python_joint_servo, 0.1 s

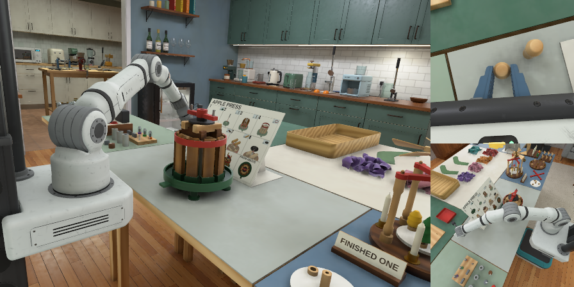R joints -36 62 58 -33 41 66, 745 401 41, 50 -8 -86, -14 -99 0, 25. Torso joints 409. Base. Camera -151 -797 428, 63 73 -26, 77 -63 7
arm.servo_j([-0.630, 1.090, 1.020, -0.570, 0.720, 1.149])
arm.gripper.move(0.025)
torso.move(0.409)
base.move(0.000, 0.000, 0.000)

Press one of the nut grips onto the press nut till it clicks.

arm.gripper.move(0.015)
